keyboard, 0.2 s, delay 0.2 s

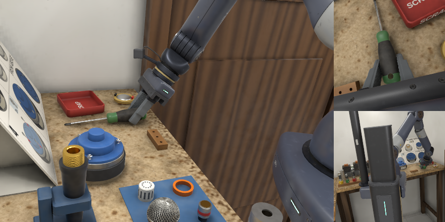R -48 375 755, -54 82 -20, -34 0 94, 32. Camera 392, 5 42 90, 99 -11 0

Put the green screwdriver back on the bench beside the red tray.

> z14
